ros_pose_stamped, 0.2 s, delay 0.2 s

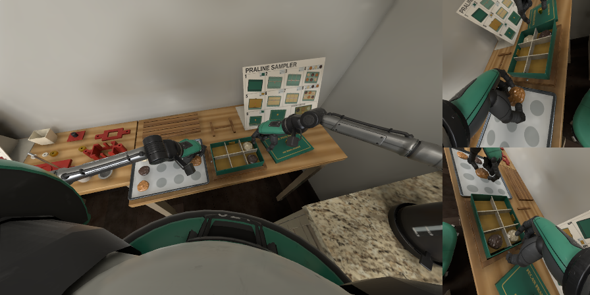R 442 -105 112, -6 4 -100, 45 89 1, 32, tips 15 15 125, 15 79 126, 7 44 73, -10 41 65, -22 39 58. L 344 151 85, -1 0 -100, -88 48 1, 25, tips 16 -19 107, 16 -74 107, 6 -44 66, -10 -41 59, -22 -40 54. Base. Head 8 56. Camera 73 10 611, 56 8 -83, 14 -99 0
right_pose: {position: {x: 0.4419, y: -0.1050, z: 0.1118}, orientation: {x: -0.231, y: -0.972, z: -0.013, w: 0.032}}
right_gripper: {position: 0.0316}
right_thumb: {thumb_x: 0.0151, thumb_y: 0.0146, thumb_z: 0.1247}
right_index: {index_x: 0.0151, index_y: 0.0788, index_z: 0.1257}
right_middle: {middle_x: 0.0065, middle_y: 0.0436, middle_z: 0.0734}
right_ring: {ring_x: -0.0095, ring_y: 0.0409, ring_z: 0.0647}
right_little: {little_x: -0.0218, little_y: 0.0393, little_z: 0.0585}
left_pose: {position: {x: 0.3444, y: 0.1510, z: 0.0852}, orientation: {x: 0.510, y: -0.860, z: -0.003, w: 0.004}}
left_gripper: {position: 0.0247}
left_thumb: {thumb_x: 0.0160, thumb_y: -0.0192, thumb_z: 0.1069}
left_index: {index_x: 0.0164, index_y: -0.0741, index_z: 0.1072}
left_middle: {middle_x: 0.0062, middle_y: -0.0437, middle_z: 0.0663}
left_ring: {ring_x: -0.0095, ring_y: -0.0410, ring_z: 0.0594}
left_little: {little_x: -0.0216, little_y: -0.0404, little_z: 0.0539}
base: {forward: 0.0000, left: 0.0000, turn_left: 0.000}
head: {pan: 0.139, tilt: 0.971}

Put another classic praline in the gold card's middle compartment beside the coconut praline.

right_pose: {position: {x: 0.4715, y: -0.1341, z: 0.1319}, orientation: {x: -0.231, y: -0.973, z: -0.001, w: 0.003}}
right_gripper: {position: 0.0319}
right_thumb: {thumb_x: 0.0152, thumb_y: 0.0144, thumb_z: 0.1247}
right_index: {index_x: 0.0152, index_y: 0.0790, index_z: 0.1257}
right_middle: {middle_x: 0.0065, middle_y: 0.0437, middle_z: 0.0737}
right_ring: {ring_x: -0.0095, ring_y: 0.0399, ring_z: 0.0658}
right_little: {little_x: -0.0216, little_y: 0.0393, little_z: 0.0586}
left_pose: {position: {x: 0.3922, y: 0.0637, z: 0.0841}, orientation: {x: 0.517, y: -0.856, z: -0.002, w: -0.001}}
left_gripper: {position: 0.0097}
left_thumb: {thumb_x: 0.0161, thumb_y: -0.0217, thumb_z: 0.1063}
left_index: {index_x: 0.0164, index_y: -0.0711, index_z: 0.1072}
left_middle: {middle_x: 0.0061, middle_y: -0.0437, middle_z: 0.0662}
left_ring: {ring_x: -0.0105, ring_y: -0.0420, ring_z: 0.0584}
left_little: {little_x: -0.0214, little_y: -0.0404, little_z: 0.0538}
base: {forward: 0.0000, left: 0.0001, turn_left: 0.000}
